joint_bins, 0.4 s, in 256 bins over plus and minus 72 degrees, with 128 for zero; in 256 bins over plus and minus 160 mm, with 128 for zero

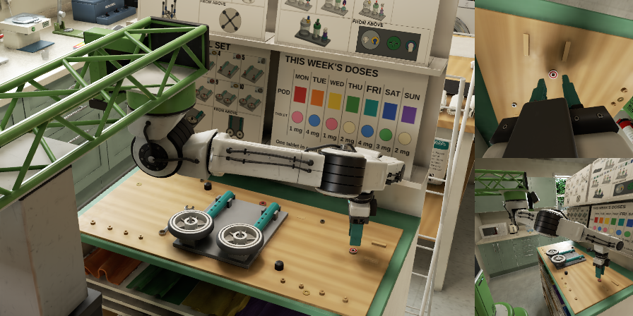R joints 80 89 -114 80 -87 66 -111, 726 -337 62, -1 0 -100, -94 -34 0, 34. Torso joints 503. Base. Camera -693 -661 1059, 80 38 -47, 43 -90 1

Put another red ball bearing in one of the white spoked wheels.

127 125 126 125 126 125 128 91 128 128 128 128
